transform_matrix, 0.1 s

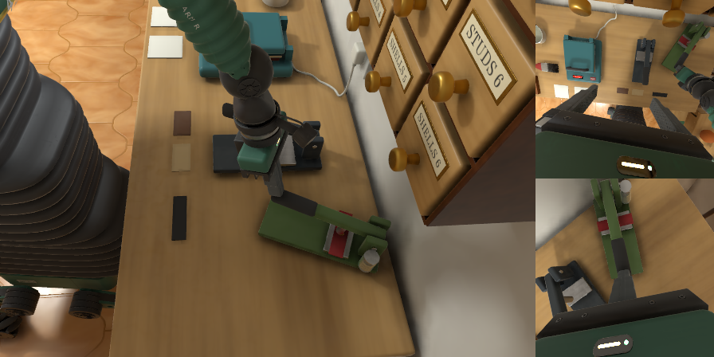R 604 -120 118, 24 -7 -97, -28 -96 0, 0. L 516 131 413, -1 0 -100, 0 -100 0, 110. Camera 550 -511 742, 5 55 -83, 100 3 8
right matrix: 0.927 -0.284 0.244 0.604 -0.274 -0.959 -0.075 -0.120 0.255 0.002 -0.967 0.118; gripper: 0.000
left matrix: 1.000 0.000 -0.005 0.516 0.000 -1.000 0.000 0.131 -0.005 0.000 -1.000 0.413; gripper: 0.110

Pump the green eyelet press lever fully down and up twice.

right matrix: 0.925 -0.285 0.251 0.616 -0.276 -0.958 -0.074 -0.123 0.262 -0.001 -0.965 0.160
left matrix: 1.000 0.000 -0.001 0.514 0.000 -1.000 0.000 0.131 -0.001 0.000 -1.000 0.414
